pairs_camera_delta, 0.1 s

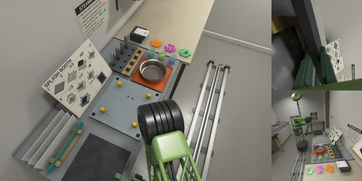R -102 415 767, -92 -34 21, 1 -54 -84, 16. Base. Camera 938, 2 -53 -84

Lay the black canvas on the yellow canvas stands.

position x=+8 y=-30 z=-3 rotation rx=+0.5 ry=-0.9 rz=+0.5 grip=-16 | base forward=+0 left=+0 turn_left=+0.0
